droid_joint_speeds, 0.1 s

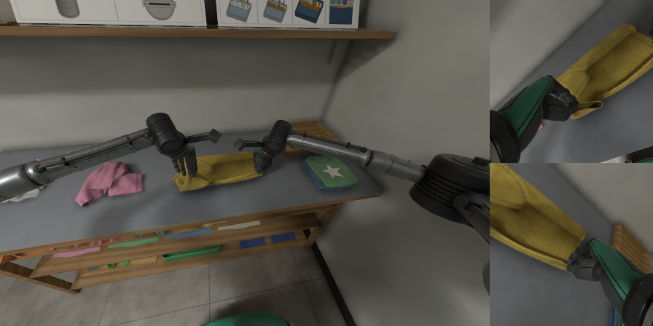R joints 79 44 -81 98 52 -70 56, 568 -141 843, -14 0 -99, 99 3 -14, 0, tips 15 50 123, 20 62 125, 4 57 125, -12 54 122, -27 56 109. L joints 85 39 -81 104 51 -80 67, 547 93 891, -11 0 -99, -99 -3 11, 0, tips 16 -42 124, 22 -51 126, 6 -50 126, -13 -47 122, -28 -49 109. Torso joints 227. Base. Head -9 34. Camera 151 -13 1283, 73 -12 -68, -15 -99 2

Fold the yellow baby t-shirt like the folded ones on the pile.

[0.05, -0.17, 0.03, -0.33, 0.21, -0.06, -0.23, 1.00, 0.000, 0.000, 0.000, 0.000, 0.000, 0.000, 0.000, 0.000, 0.000, 0.000, 0.000, 0.000, 0.000, 0.000, 0.000, 0.10, -0.25, 0.02, -0.56, 0.21, 0.04, -0.33, 1.00, 0.000, 0.000, 0.000, 0.000, 0.000, 0.000, 0.000, 0.000, 0.000, 0.000, 0.000, 0.000, 0.000, 0.000, 0.000, 0.005, 0.000, 0.000, 0.00, 0.00, 0.00]
